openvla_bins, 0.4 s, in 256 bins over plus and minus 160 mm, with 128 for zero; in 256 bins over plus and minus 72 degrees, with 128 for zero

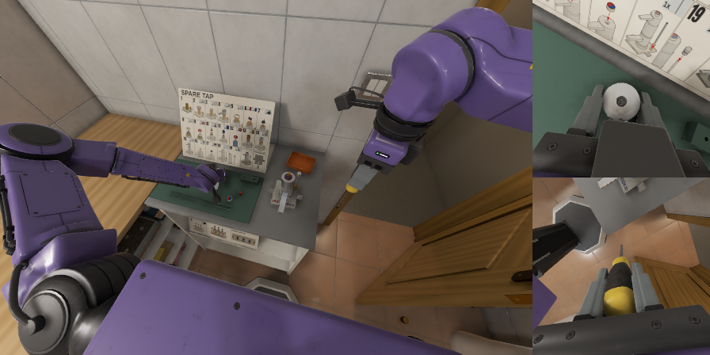R 194 -3 366, 0 58 81, 55 -68 48, 30. L -213 -17 779, -6 -10 99, 100 -7 5, 47. Base. Head 14 54. Camera 654, 0 -58 -81

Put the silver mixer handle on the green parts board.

128 128 128 128 128 128 55 128 128 129 128 128 128 167 128 128 128 128 128
